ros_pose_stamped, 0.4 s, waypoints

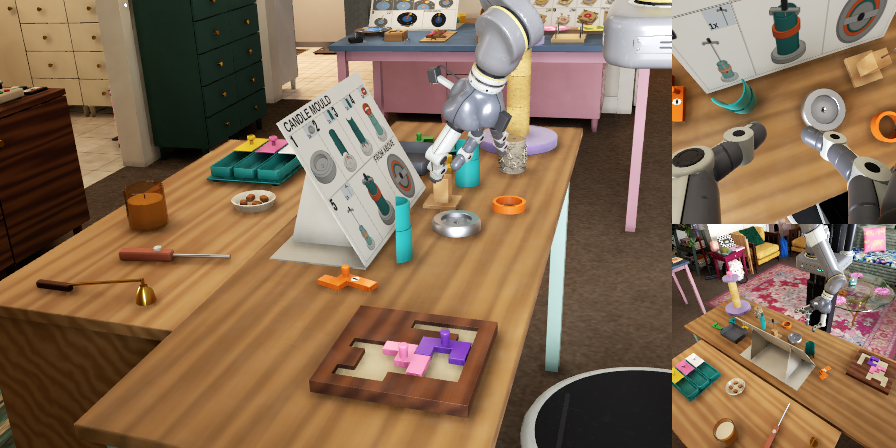R 421 191 166, 40 -21 -89, -38 -92 5, 36, tips 0 -31 176, 30 125 157, 0 29 178, -30 124 157. Base. Camera 115 1490 613, 35 -86 -38, -93 -35 -6
pose: {position: {x: 0.4215, y: 0.1911, z: 0.1659}, orientation: {x: 0.956, y: -0.182, z: 0.222, w: 0.068}}
gripper: {position: 0.0360}
thumb: {thumb_x: 0.0000, thumb_y: -0.0307, thumb_z: 0.1759}
index: {index_x: 0.0303, index_y: 0.1248, index_z: 0.1569}
middle: {middle_x: 0.0000, middle_y: 0.0286, middle_z: 0.1779}
ring: {ring_x: -0.0303, ring_y: 0.1241, ring_z: 0.1574}
base: {forward: 0.0000, left: 0.0000, turn_left: 0.000}

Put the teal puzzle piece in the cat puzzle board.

pose: {position: {x: 0.4528, y: 0.0493, z: 0.1914}, orientation: {x: 0.910, y: -0.342, z: 0.206, w: 0.113}}
gripper: {position: 0.0362}
thumb: {thumb_x: 0.0000, thumb_y: -0.0309, thumb_z: 0.1758}
index: {index_x: 0.0303, index_y: 0.1248, index_z: 0.1570}
middle: {middle_x: 0.0000, middle_y: 0.0290, middle_z: 0.1779}
ring: {ring_x: -0.0303, ring_y: 0.1244, ring_z: 0.1571}
base: {forward: 0.0001, left: 0.0000, turn_left: 0.000}
